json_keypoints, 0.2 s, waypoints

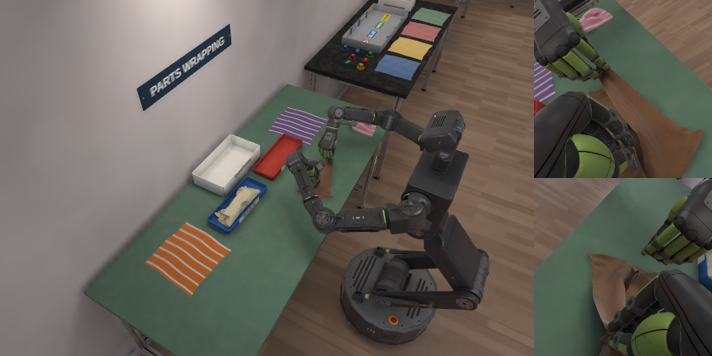R 491 -98 94, -18 0 -98, 1 100 0, 0, tips 14 40 125, 22 51 126, 4 52 126, -13 47 121, -27 49 110. L 498 74 93, -19 0 -98, 0 100 0, 0, tips 17 -48 122, 21 -61 125, 4 -47 123, -12 -51 122, -28 -53 109. Base. Camera 32 1225 1407, 37 -58 -73, -85 -52 -1
{"right": {"points": [512.4, -98.1, 211.8, 491.3, -107.6, 93.6, 491.4, -87.6, 93.7], "thumb": [14.3, 39.5, 125.3], "index": [21.8, 51.1, 125.9], "middle": [3.8, 51.6, 125.8], "ring": [-12.9, 46.7, 121.2], "little": [-27.2, 48.8, 109.5]}, "left": {"points": [521.1, 74.1, 210.9, 498.4, 84.1, 93.1, 498.4, 64.1, 93.1], "thumb": [16.7, -48.3, 121.7], "index": [21.2, -60.6, 125.4], "middle": [4.3, -46.7, 123.4], "ring": [-12.3, -50.5, 121.5], "little": [-27.5, -53.0, 109.1]}, "base": [0.0, 0.0, 0.000]}

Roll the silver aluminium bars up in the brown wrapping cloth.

{"right": {"points": [519.0, -98.4, 212.5, 497.5, -107.7, 94.4, 497.7, -87.7, 94.5], "thumb": [16.6, 60.9, 116.9], "index": [19.9, 39.5, 121.4], "middle": [4.6, 46.0, 123.0], "ring": [-12.9, 46.6, 121.1], "little": [-27.6, 49.1, 109.5]}, "left": {"points": [526.4, 73.9, 211.7, 503.7, 84.0, 93.9, 503.7, 64.0, 93.9], "thumb": [15.5, -47.1, 122.4], "index": [21.0, -60.5, 125.8], "middle": [4.2, -48.8, 124.4], "ring": [-12.3, -50.6, 121.5], "little": [-27.6, -53.0, 109.1]}, "base": [-0.1, -0.3, 0.000]}
